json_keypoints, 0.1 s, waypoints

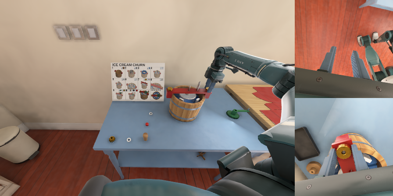R 458 -589 201, 0 0 -100, -89 46 0, 34. L 387 331 331, 0 0 -100, -44 -90 0, 34. Base. Head -23 39. Camera 108 -33 563, 72 -30 -63, -39 -92 0
{"right": {"points": [458.3, -589.4, 320.8, 481.8, -601.3, 200.7, 434.3, -576.6, 200.9]}, "left": {"points": [387.1, 330.6, 450.6, 375.2, 306.5, 330.6, 398.8, 355.1, 330.6]}, "base": [0.0, 0.0, 0.000], "head": [-0.401, 0.680]}

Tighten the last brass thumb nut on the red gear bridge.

{"right": {"points": [458.9, -589.7, 320.7, 475.8, -596.7, 200.6, 441.1, -581.8, 200.8]}, "left": {"points": [387.5, 329.7, 450.7, 374.7, 306.4, 330.6, 399.0, 354.7, 330.9]}, "base": [0.1, 0.4, 0.000], "head": [-0.384, 0.680]}
